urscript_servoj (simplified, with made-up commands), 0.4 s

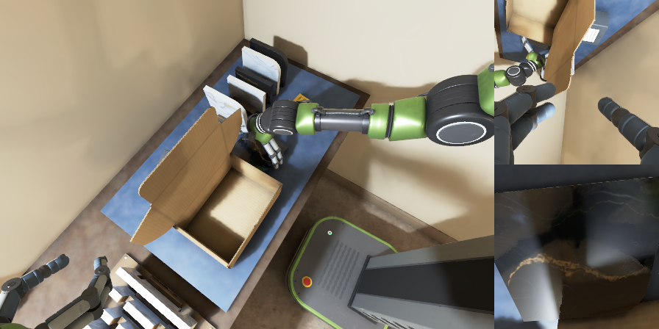R joints -15 10 63 -18 -35 -142, 561 -98 29, 2 12 -99, -99 16 0, 126, tips 0 -93 134, 12 89 137, -12 89 137. L joints 37 17 106 49 -82 -164, 579 364 419, 30 -72 -63, 93 38 1, 43, tips 0 31 145, 12 -30 147, -12 -30 147. Torso joints 829. Base. Camera 358 244 795, 24 -33 -91, -85 -52 -4
right: servoj([-0.2598, 0.1749, 1.0993, -0.3207, -0.6104, -2.4745])
right: rq_move(0)
right: set_thumb([0.000, -0.093, 0.134])
right: set_index([0.012, 0.089, 0.137])
right: set_middle([-0.012, 0.089, 0.137])
left: servoj([0.6495, 0.3050, 1.8430, 0.8522, -1.4332, -2.8550])
left: rq_move(167)
left: set_thumb([0.000, 0.031, 0.145])
left: set_index([0.012, -0.030, 0.147])
left: set_middle([-0.012, -0.030, 0.147])
set_torso([0.829])
set_base([0.000, 0.000, 0.0000])

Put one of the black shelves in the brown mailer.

right: servoj([-0.2588, 0.1816, 1.0700, -0.3319, -0.5870, -2.4615])
right: set_thumb([0.000, -0.086, 0.139])
right: set_index([0.012, 0.079, 0.144])
right: set_middle([-0.012, 0.079, 0.144])
left: rq_move(166)
set_base([0.000, 0.000, -0.0001])
